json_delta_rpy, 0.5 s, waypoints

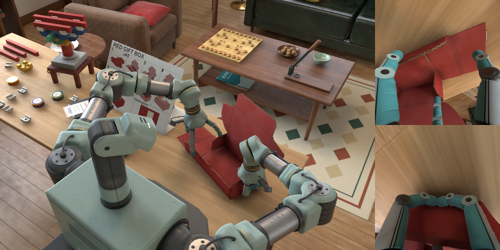R 540 -94 754, 15 -1 -99, -61 78 -10, 11, tips 0 -8 132, 5 4 133, -23 13 132. L 590 177 814, 12 -17 -98, 25 96 -14, 142, tips 0 82 146, 71 -41 146, -71 -41 146. Base. Camera -249 -412 1806, 59 46 -67, 62 -79 0

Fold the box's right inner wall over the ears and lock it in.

{"right": {"position": {"x": 0.1, "y": 0.1, "z": -0.3}, "grip": 0.00, "thumb": {"thumb_x": 0.0, "thumb_y": 1.2, "thumb_z": -1.2}, "index": {"index_x": -4.0, "index_y": -0.7, "index_z": -2.4}, "middle": {"middle_x": 1.2, "middle_y": -1.2, "middle_z": -0.4}}, "left": {"position": {"x": 0.0, "y": 2.5, "z": -3.4}, "thumb": {"thumb_x": 0.0, "thumb_y": -2.5, "thumb_z": 0.0}, "index": {"index_x": -2.0, "index_y": 0.9, "index_z": 0.0}, "middle": {"middle_x": 1.8, "middle_y": 1.5, "middle_z": -0.1}}}
